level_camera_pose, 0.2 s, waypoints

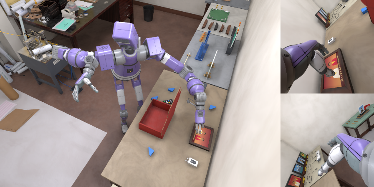R -298 815 660, 45 35 -82, -89 6 -46, 96, tips 15 -12 123, 21 106 124, 4 106 125, -13 107 122. L 422 1177 659, 18 96 -21, 19 17 97, 69, tips 15 -5 125, 24 -89 125, 6 -89 125, -10 -40 66. Base. Camera 1269, 0 77 64, 100 -1 0
R426704415545535418411506454096t500500500i500500500m500500500r500500500 L605794415518596479519517597069t500500500i500500500m500500500r500500500 B500500500

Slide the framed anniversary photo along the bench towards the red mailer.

R425704415545535418411506454096 L608802418535593485529504596069m500499500r500500499
